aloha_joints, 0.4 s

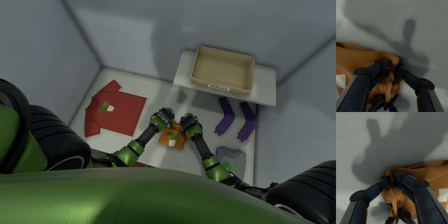R joints -33 -7 87 -24 -54 -129, 393 -43 23, -11 7 -99, -98 13 12, 2, tips 0 -11 144, 12 7 146, -12 10 146. L joints -26 -8 88 -15 -49 -146, 402 68 23, -13 -6 -99, 99 -1 -13, 5, tips 0 13 146, 12 -9 147, -12 -10 147. Torso joints 765. Base. Camera 88 11 967, 39 7 -92, 19 -98 0
[-0.458, -0.148, 1.540, -0.255, -0.864, -2.549, 0.04, 0.000, 0.013, 0.146, 0.012, -0.009, 0.147, -0.012, -0.010, 0.147, -0.572, -0.131, 1.523, -0.410, -0.945, -2.252, 0.01, 0.000, -0.011, 0.144, 0.012, 0.007, 0.146, -0.012, 0.010, 0.146, 0.765, 0.000, 0.000, 0.000]

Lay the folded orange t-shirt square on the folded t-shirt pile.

[-0.462, -0.159, 1.561, -0.262, -0.867, -2.544, 0.00, 0.000, -0.016, 0.128, 0.012, 0.014, 0.135, -0.012, 0.015, 0.134, -0.577, -0.140, 1.544, -0.411, -0.959, -2.253, 0.00, 0.000, 0.015, 0.129, 0.012, -0.015, 0.135, -0.012, -0.013, 0.135, 0.765, 0.000, 0.000, 0.000]
